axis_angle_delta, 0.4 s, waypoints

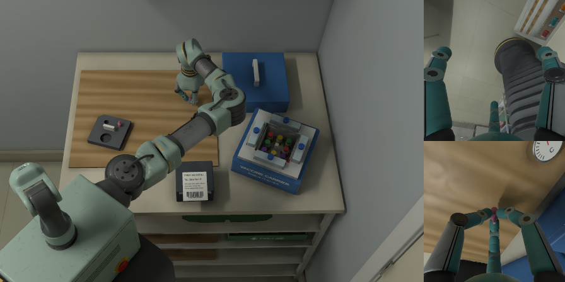R 216 -710 883, 0 0 -100, -88 -48 1, 9, tips 0 -13 147, 11 6 147, -10 6 147. L 448 56 1086, 0 0 -100, 0 -100 0, 142, tips 0 82 147, 71 -41 147, -71 -41 147. Base. Camera -466 174 2362, 29 -45 -84, -80 -59 4

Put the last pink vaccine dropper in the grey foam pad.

right position: 9.5 13.1 1.8; rotation: 0.01 -0.01 1.00 18.3; gripper: 0.0; thumb: 0.0 0.9 -0.5; index: -1.2 -0.6 -0.7; middle: 1.3 -0.8 -0.8
left position: 0.0 0.0 0.0
base: 0.0 0.0 0.0
